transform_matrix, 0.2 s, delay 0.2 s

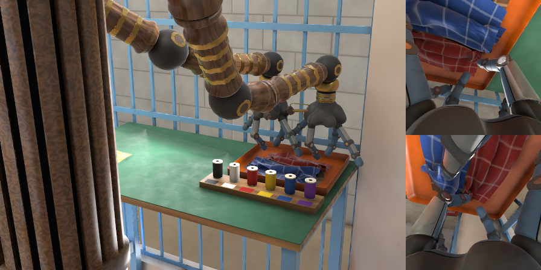R 765 -323 50, 5 0 -100, 90 -43 4, 27, tips 0 -23 179, 146 0 157, 0 24 179, -146 0 157. L 769 -136 48, 5 0 -100, -88 47 -5, 31, tips 0 25 178, 145 0 158, 0 -25 178, -145 0 158. Base. Camera -651 -724 618, 81 49 -33, 51 -86 -2
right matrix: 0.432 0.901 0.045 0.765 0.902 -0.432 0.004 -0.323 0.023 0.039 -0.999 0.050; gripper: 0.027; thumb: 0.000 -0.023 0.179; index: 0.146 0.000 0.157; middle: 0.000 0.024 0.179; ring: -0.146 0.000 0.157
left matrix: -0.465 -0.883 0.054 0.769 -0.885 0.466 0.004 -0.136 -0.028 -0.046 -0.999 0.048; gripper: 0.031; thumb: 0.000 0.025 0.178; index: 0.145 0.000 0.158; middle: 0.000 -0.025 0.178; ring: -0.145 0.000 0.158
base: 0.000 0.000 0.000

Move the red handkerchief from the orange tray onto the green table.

right matrix: 0.461 0.886 0.052 0.764 0.887 -0.462 0.006 -0.322 0.029 0.043 -0.999 0.048; thumb: 0.000 -0.024 0.179; index: 0.146 0.000 0.158; middle: 0.000 0.023 0.179
left matrix: -0.618 -0.784 0.056 0.764 -0.785 0.619 0.005 -0.138 -0.038 -0.041 -0.998 0.047; gripper: 0.023; thumb: 0.000 0.021 0.177; index: 0.144 0.000 0.160; middle: 0.000 -0.019 0.176; ring: -0.144 0.000 0.160
